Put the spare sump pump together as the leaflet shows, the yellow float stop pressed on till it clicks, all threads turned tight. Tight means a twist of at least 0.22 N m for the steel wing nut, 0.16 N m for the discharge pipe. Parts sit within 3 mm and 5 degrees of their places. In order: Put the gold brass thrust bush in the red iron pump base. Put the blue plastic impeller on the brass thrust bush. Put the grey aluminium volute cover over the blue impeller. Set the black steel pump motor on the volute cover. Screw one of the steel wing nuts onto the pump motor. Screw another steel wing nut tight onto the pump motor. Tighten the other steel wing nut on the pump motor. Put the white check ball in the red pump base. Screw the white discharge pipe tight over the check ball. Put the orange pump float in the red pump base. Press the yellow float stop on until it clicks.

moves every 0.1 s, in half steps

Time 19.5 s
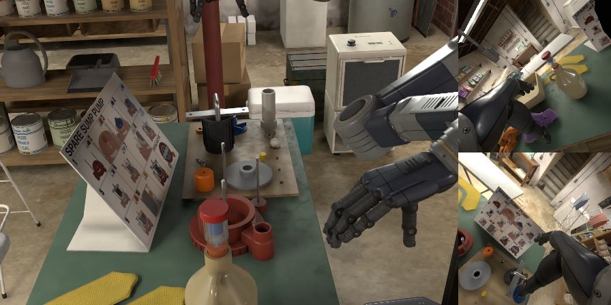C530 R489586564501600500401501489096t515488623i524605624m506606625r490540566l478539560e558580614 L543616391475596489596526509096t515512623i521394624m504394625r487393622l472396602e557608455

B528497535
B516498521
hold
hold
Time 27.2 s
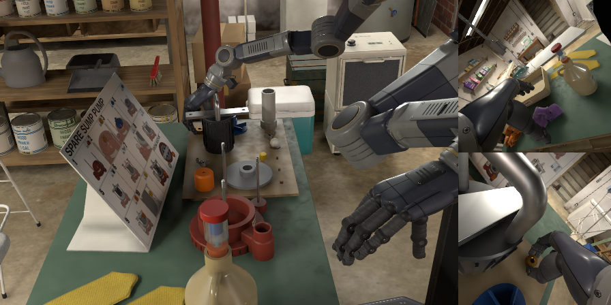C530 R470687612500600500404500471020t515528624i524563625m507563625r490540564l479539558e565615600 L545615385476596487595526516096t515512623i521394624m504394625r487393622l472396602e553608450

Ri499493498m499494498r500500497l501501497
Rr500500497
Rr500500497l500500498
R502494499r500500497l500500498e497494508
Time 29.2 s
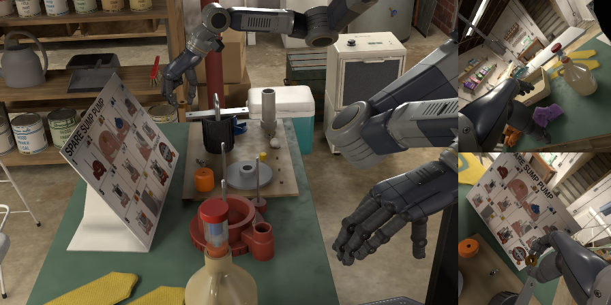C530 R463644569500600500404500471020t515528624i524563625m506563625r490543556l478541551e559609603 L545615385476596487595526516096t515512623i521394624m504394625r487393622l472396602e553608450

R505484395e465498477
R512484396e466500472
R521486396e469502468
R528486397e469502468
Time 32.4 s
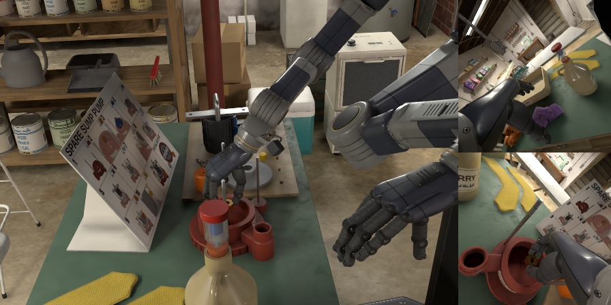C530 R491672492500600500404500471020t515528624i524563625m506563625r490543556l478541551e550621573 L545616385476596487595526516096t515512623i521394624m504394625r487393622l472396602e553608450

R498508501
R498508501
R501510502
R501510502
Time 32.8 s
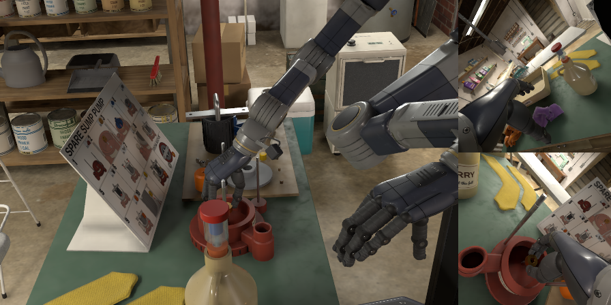C530 R491674492500600500404500471020t515528624i524563625m506563625r490543556l478541551e551621572 L545616385476596487595526516096t515512623i521394624m504394625r487393622l472396602e553608450

R501510502
R503510501
R503510501
R503510501
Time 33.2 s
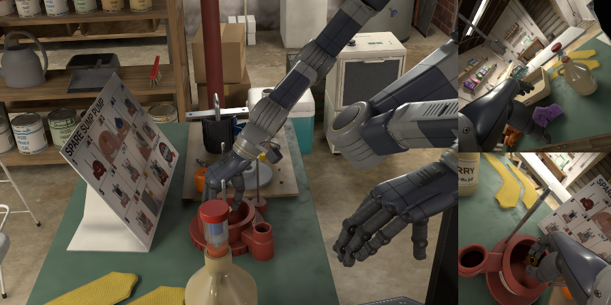C530 R491677492500600500404500471020t515528624i524563625m506563625r490543556l478541551e551622572 L545616385476596487595526516096t515512623i521394624m504394625r487393622l472396602e553608450

R503510501
R503510501
R503510501
R501510502
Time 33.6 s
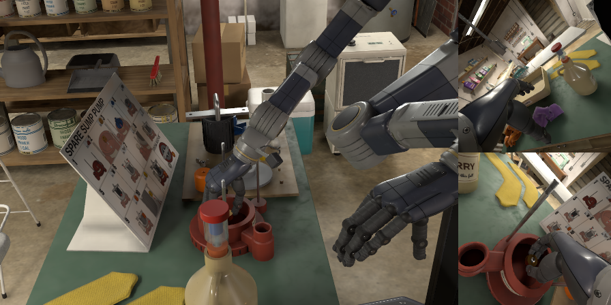C530 R491679492500600500404500471020t515528624i525563625m506563625r490543556l478541551e552622571 L545616385476596487595526516096t515512623i521394624m504394625r487393622l472396602e553608450

R501510502
R501508502
R503508501
R503510501
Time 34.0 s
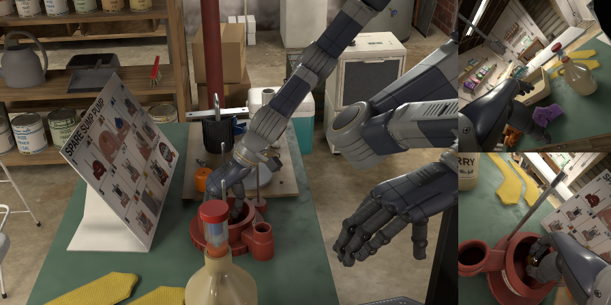C530 R491682492500600500404500471020t515528624i525563625m506563625r490543556l478541551e552623571 L545616385476596487595526516096t515512623i521394624m504394625r487393622l472396602e553608450

R503510501
R501510502
R502508504
hold
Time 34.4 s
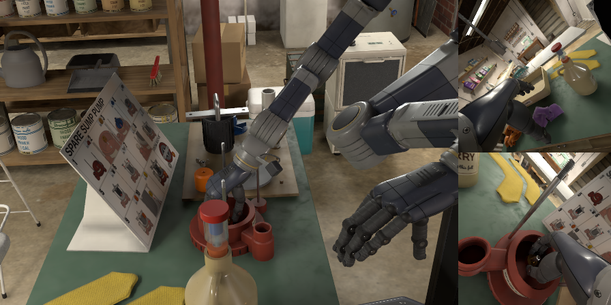C530 R491684492500600499404500471020t515528624i525563625m506563625r490543556l478541551e553623570 L545616385476596487595526516096t515512623i521394624m504394625r487393622l472396602e553608450

hold
Rt501507498i499496499m500497499
R503502501t500501500i500499500m500499500
Rt500498500i500501500m500501500
Rt500497500i500503500m500503500
Rt500496500i500504500m500504500
Rt500496500i500504500m500504500
Rt500496500i500504500m500504500
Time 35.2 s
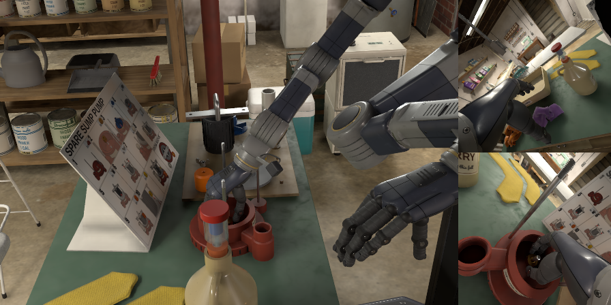C530 R491684492500600499404500471025t515525624i524566625m506566625r490543556l478541551e553623570 L545616385476596487595526516096t515512623i521394624m504394625r487393622l472396602e553608450

R501502502t500496500i500504500
Rt500496500m500503500
Rt500496500i500503500m500503500
Rt500496501m500504501
hold
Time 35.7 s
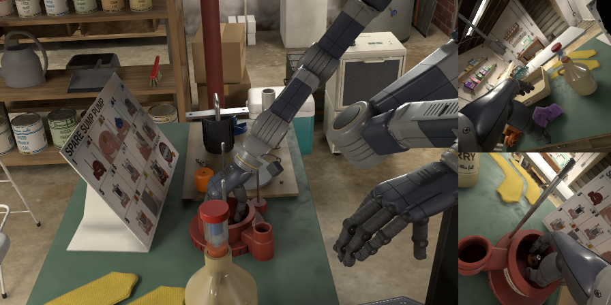C530 R491684492500600499404500471031t515523624i524570625m506567625r490543556l478541551e553623570 L545616385476596487595526516096t515512623i521394624m504394625r487393622l472396602e553608450

Rt500500501i499501500m500502500r500497510l501498508
R501492502t500505499i499497500m500499499r500497509l501498507e488494503
R501470502t501510498i499494499m500497498r500499504l500499503
R500442500t500501500i500499500m500501500r500500502l500500502
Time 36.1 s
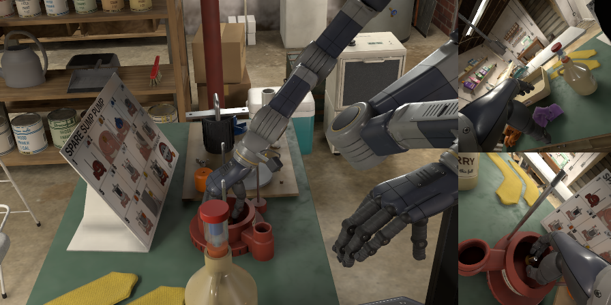C530 R491680492500600499404500471022t516529623i523567625m506566624r490541563l479540557e552622571 L545616385476596487595526516096t515512623i521394624m504394625r487393622l472396602e553609450

R502416499r500500502
R503398501r500500502e470476508
R503392501r500500502l500500501
R501390502502500499500
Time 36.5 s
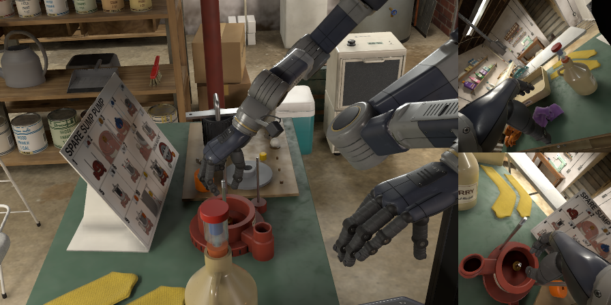C530 R491658492500600500404500471029t515525624i524569625m506569625r490541566l479539559e547618573 L545616385476596487595526516096t515512623i521394624m504394625r487393622l472396602e553608450

R500390504
R501400520502504499500t500494500i500506500m500506500e466468508
R504420549500514500500e485478523
R504444578500524500500i500504500e509494536
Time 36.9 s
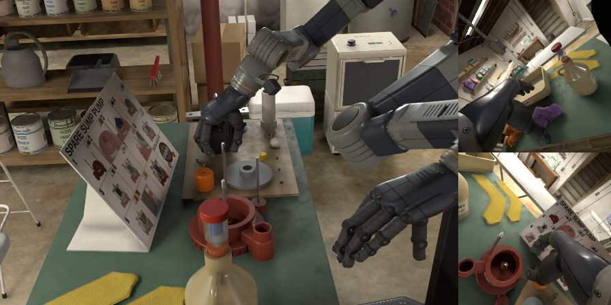C530 R491638500500600500403500478039t515520624i524574625m506574625r490541566l479539559e541613576 L545616384476596487595526516096t515512623i521394624m504394625r487393622l472396602e553609450

R505472598500528500500e532510542
R506492608500532500500e545518547
R505500611502534499500e551518546
R505500611502532499500e553516541
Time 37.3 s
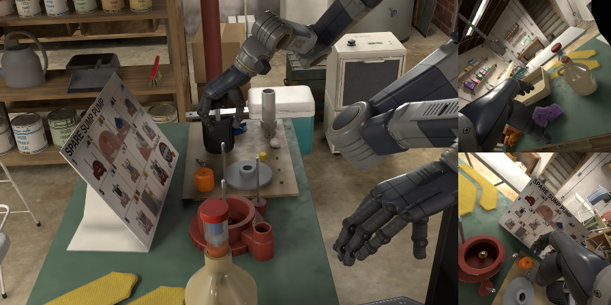C530 R492636523500600500400500501040t515519624i524574625m506575625r490541566l479539559e551616585 L545615385476596487595526516096t515512623i521394624m504394625r487393622l472396602e553608450

R505498611502532499500e554516538
R506498608500532500500e553514532
R506498608500532500500e552510528
R507498610502532499500e548508526
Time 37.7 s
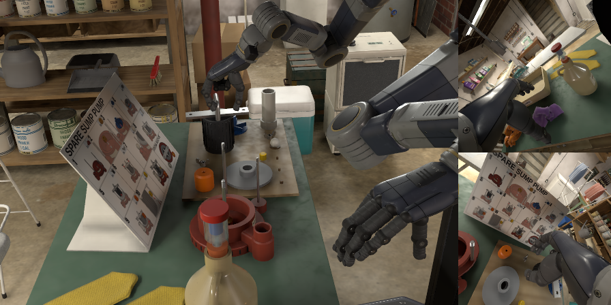C530 R493636547500600500403500525040t515519624i524574625m506575625r490541566l479539559e563619593 L545616385476596487595526516096t515512623i521394624m504394625r487393622l472396602e553608450

R507496610502532499500e546506522
R506498608502532499500e543504519
R506498608500532500500e539502517
R506496608500532500500e534500515
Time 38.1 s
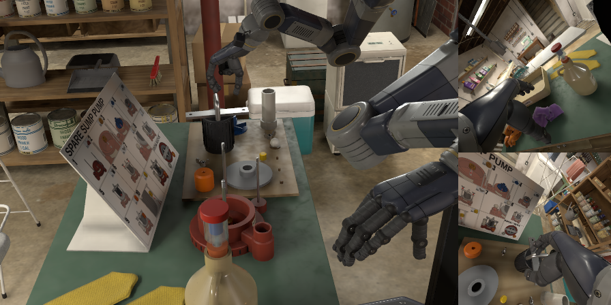C530 R494635571500600500412500548040t515519624i524574625m506575625r490541566l479539559e574621597 L545616385476596487595526516096t515512623i521394624m504394625r487393622l472396602e553609450

R504496609503532501500e527498514
R504498609503532501500e522494514
R506496608500532500500e519492515
R508498607500534500500e514492515
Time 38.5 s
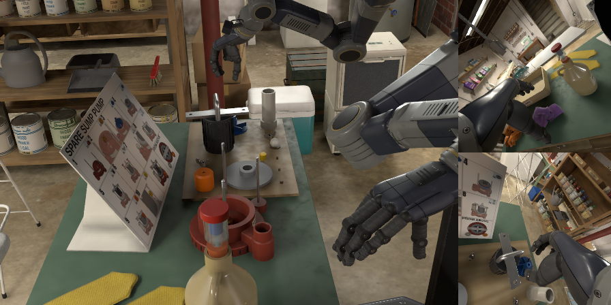C530 R494635595500600500427500568040t515519624i524574625m506575625r490541566l479539559e580620600 L545615385476596487595526516096t515512623i521394624m504394625r487393622l472396602e553608450

R507504606502534499500e511492513
R504520596502530499500e512496506
R504548576501522502500e519508493
R506576548501514502500e528522480
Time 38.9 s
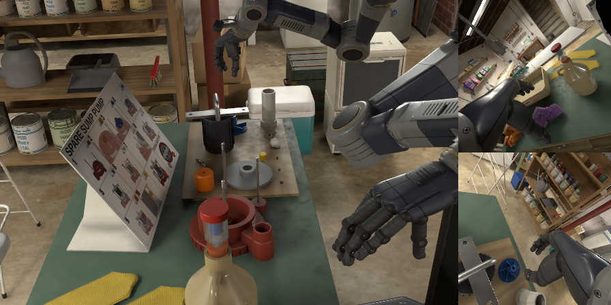C530 R495643614500600500442500581040t515519624i524574625m506575625r490541566l479539559e583620601 L545616385476596487595526516096t515512623i521394624m504394625r487393622l472396602e553608450

R505596520e528528466
R502604504e526528461
R501602497e520524464
R503588496e515518471
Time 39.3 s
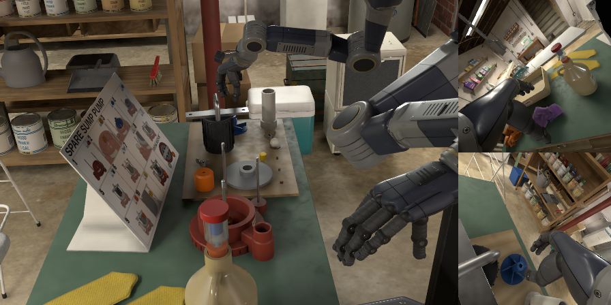C530 R495665616500600500443500582040t515519624i524574625m506575625r490541566l479539559e588625594 L545615385476596487595526516096t515512623i521394624m504394625r487393622l472396602e553608450

R503564496
R504538498
R502516499
hold
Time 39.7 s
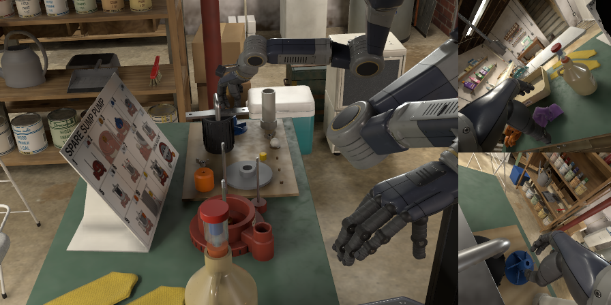C530 R495672615500600500442500582040t515519624i524574625m506575625r490541566l479539559e590627591 L545615385476596487595526516096t515512623i521394624m504394625r487393622l472396602e553608450

hold
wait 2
R505516502
R508536503
R508540503
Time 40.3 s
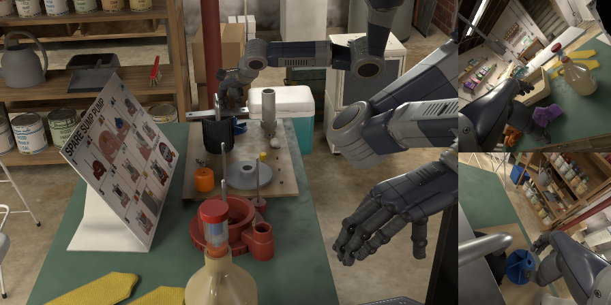C530 R496676616500600500443500582040t515519624i524574625m506575625r490541566l479539559e590628589 L545616385476596487595526516096t515512623i521394624m504394625r487393622l472396602e553608450

R504534500500500500500
R504520498
R502506499
hold
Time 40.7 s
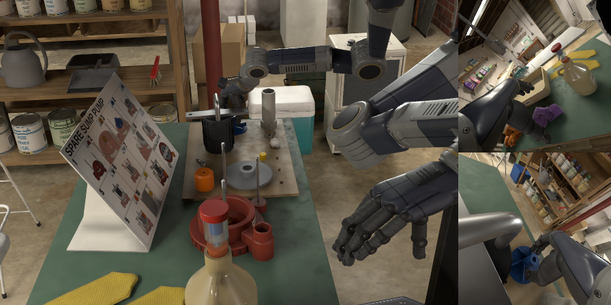C530 R496681616500600500443500582040t515519624i524574625m506575625r490541566l479539559e591628588 L545615385476596487595526516096t515512623i521394624m504394625r487393622l472396602e553608450

hold
Rt500506500i500497500m500497500
Ri500496500m500496500
Rt500506500i500496500
Rt500505500i500496500m500496500
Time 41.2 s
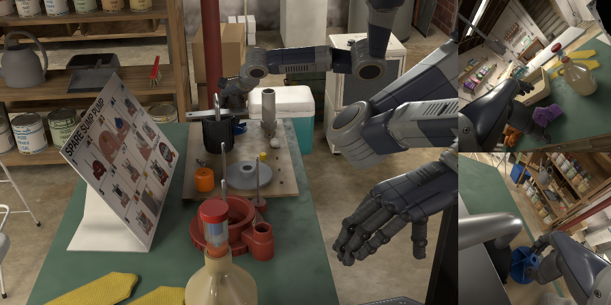C530 R496681616500600500443500582031t515525624i524570625m506571625r490541566l479539559e591628588 L545615385476596487595526516096t515512623i521394624m504394625r487393622l472396602e553608450

Rt500504500i500496500m500496500
Rt500504500i500496500m500496500
Rt500504500i500496500m500496500
Rt500504500i500496500m500496500
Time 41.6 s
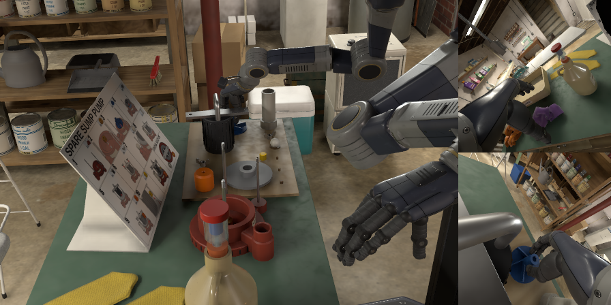C530 R496681616500600500443500582022t515529624i524566625m506567625r490541566l479539559e591628588 L545615385476596487595526516096t515512623i521394624m504394625r487393622l472396602e553608450

Rt500504500i500496500m500496500
Rt500499499i500501500m500496500
Rm500496500
Rt500505499i500498500m501500500
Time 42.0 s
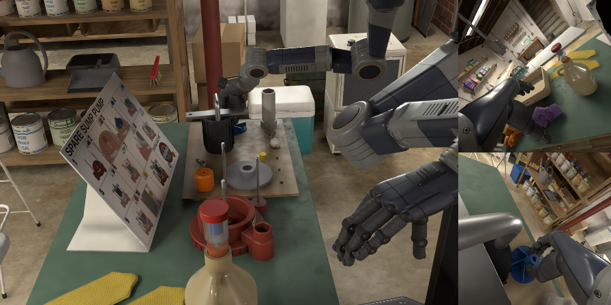C530 R496681616500600500443500582020t515529624i524565625m506563625r490541566l479539559e591628588 L545615385476596487595526516096t515512623i521394624m504394625r487393622l472396602e553608450

Rt501511498i500495499m500499499r500500498l500500499
Rt501510498m500500499r500500497l501500497
Rt500506499i499497499m500498499
Rt500506499i499496499m500497499r500500497
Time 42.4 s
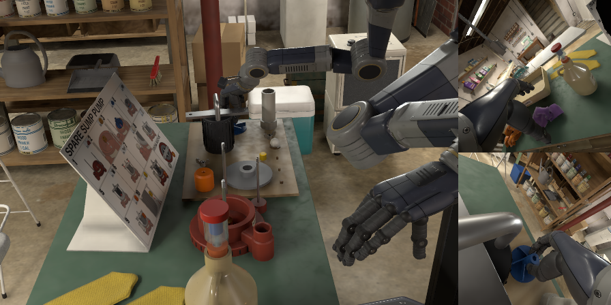C530 R496681616500600500443500582017t515532624i524564625m506564625r490540563l479539557e591628588 L545615385476596487595526516096t515512623i521394624m504394625r487393622l472396602e553608450

Rt500508498m500496499r500500497l500500498
Rt501508498i499495499l500500498
Rr500500497l500500498
R502494499t501508498r500500497l500501498
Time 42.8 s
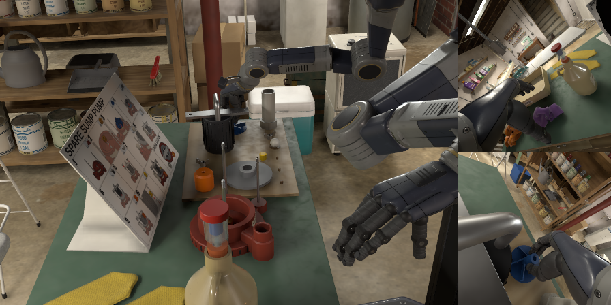C530 R496681616500600500443500582017t515532624i524564626m506563625r491540560l479540554e591628588 L545615385476596487595526516096t515512623i521394624m504394625r487393622l472396602e553608450

R502476499l500501498e499494512
R503452501m500496498r500501497l500501498e498492519
R503424501t501509497l500501498e495490522
R502402499t501510497i499494498e489484528
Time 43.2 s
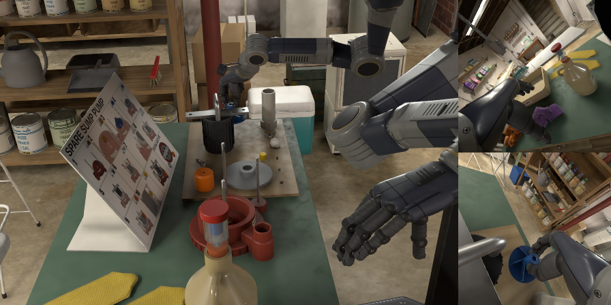C530 R496669616500600500443500582017t515532624i524564626m506563625r491541557l478541552e591627591 L545615385476596487595526516096t515512623i521394624m504394625r487393622l472396602e553609450

R502390499t501511497m500496498r499501499l500501499e482478536
R502388499e474474539
R500388496r499501499e467470543
R496392487r500502499e460466542
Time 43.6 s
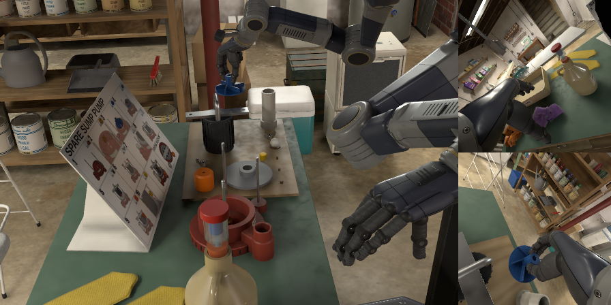C530 R496645615500600500443500582016t515532624i524564625m506563624r490542556l478542551e586622599 L545616385476596487595526516096t515512623i521394624m504394625r487393622l472396602e553609450

R485408460497492499500e451466532
R474428433497486499500e444470523
R466454412500482500500e440478509
R461474401500480500500e440484496
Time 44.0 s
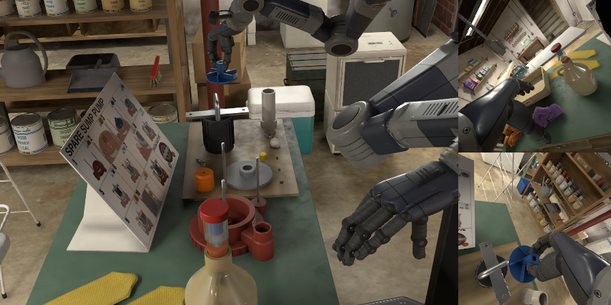C530 R489631600500600500434500575016t515532624i524564625m506563624r490543556l478542551e575616604 L545616385476596487595526516096t515512623i521394624m504394625r487393622l472396602e553609450

R460484399500480500500e439486489
R462486398500480500500e438484486
R466486397500480500500e435484480
R469484395500480500500e435482476
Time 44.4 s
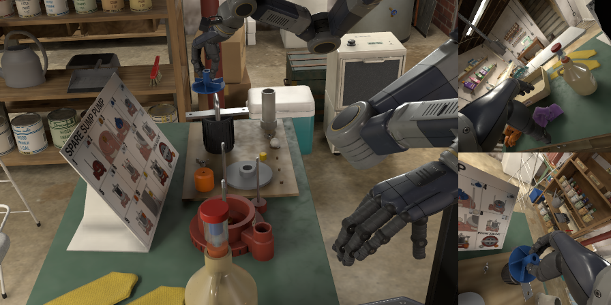C530 R481628577501600500423500564016t515532624i524564625m506563624r490543556l478542551e561612601 L545616385476596487595526516096t515512623i521394624m504394625r487393622l472396602e553608450

R475484394500478500500e440482472
R482484393498478501500e444484467
R490482392498478501500e447484464
R498482390498480501500e448484461
